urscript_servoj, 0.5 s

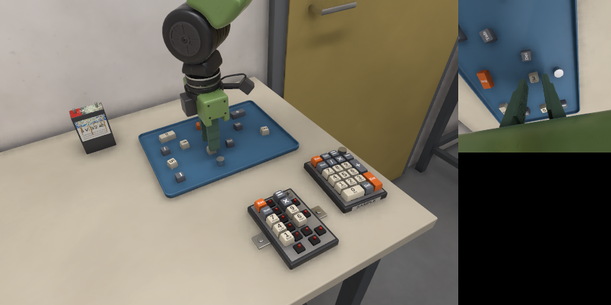R joints 4 39 101 0 41 134, 861 -60 24, -1 0 -100, -66 75 0, 27. Torso joints 551. Base. Camera 655 434 452, 24 -72 -65, -96 -28 -5
servoj([0.0753, 0.6834, 1.7550, 0.0019, 0.7083, 2.3461])
rq_move(190)
set_torso([0.551])
set_base([0.000, 0.000, 0.0000])

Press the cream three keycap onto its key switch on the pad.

servoj([0.0760, 0.6886, 1.7556, 0.0000, 0.7004, 2.3517])
set_base([0.000, 0.000, -0.0004])
